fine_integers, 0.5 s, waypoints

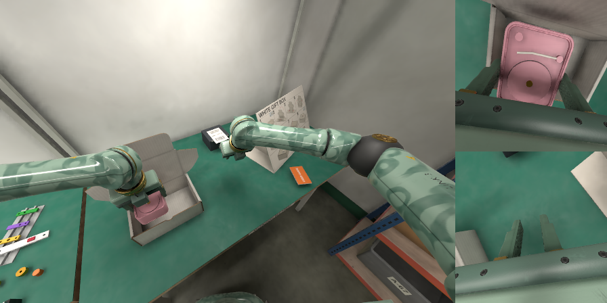R 579 -57 143, 45 13 -89, 26 -97 -1, 28. L 407 226 137, 16 9 -98, 46 -89 0, 85. Base. Camera 152 -7 586, 71 -6 -70, -8 -100 0
57903,-5725,14330,-29593,-3896,-7256,2770,40689,22556,13710,-29957,-7306,-2775,8506,0,0,0

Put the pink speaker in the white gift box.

57900,-5686,14328,-29595,-3898,-7254,2770,41608,23327,7563,-29953,-7301,-2785,8210,17,-12,-5
